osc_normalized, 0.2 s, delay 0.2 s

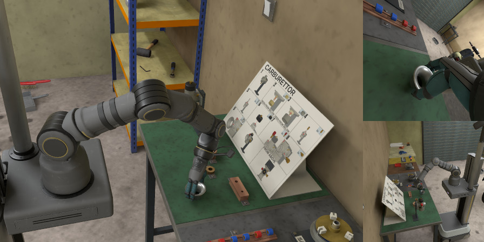R 446 -37 17, 0 1 -100, -74 -67 -1, 43, tips 13 12 104, 20 70 105, 5 64 105. Base. Camera 89 -865 903, 27 78 -56, 95 -29 6

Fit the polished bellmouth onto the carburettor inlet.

[-0.006, 0.000, 0.009, 0.000, 0.000, 0.000, 0.40, 0.000, 0.000, 0.000, 0.000, 0.000, 0.000, 0.002, -0.006, 0.000, 0.000, 0.000, 0.000]
